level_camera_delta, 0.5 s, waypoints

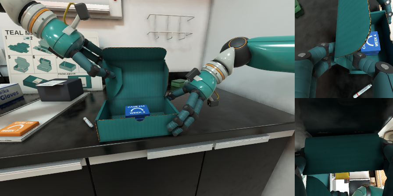R 54 153 289, -73 67 -13, 17 0 -98, 111, tips 0 -67 147, 12 60 149, -12 64 148. L -96 46 317, 69 65 30, 13 29 -95, 3, tips 0 10 142, 12 -12 144, -12 -9 143. Base. Head -3 20. Camera 182, 0 34 94, 100 0 0

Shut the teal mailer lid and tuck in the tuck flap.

R500501500499500498485t500521504i500473502m500485504 L501500503506486490497t500479488i500521491m500517493 B500500500
